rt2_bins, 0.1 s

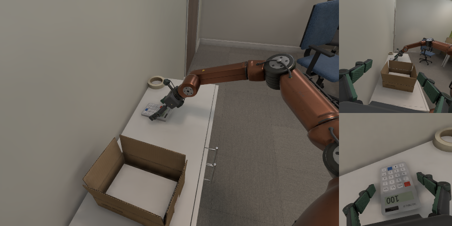R 730 -617 22, 66 -9 -75, -13 -99 0, 130. L 681 114 372, 4 -97 -22, -98 1 -21, 138. Camera 441 138 751, 20 -70 -68, -97 -26 -2

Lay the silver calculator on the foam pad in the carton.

0 128 128 128 128 128 128 15 128 128 128 128 128 128 0
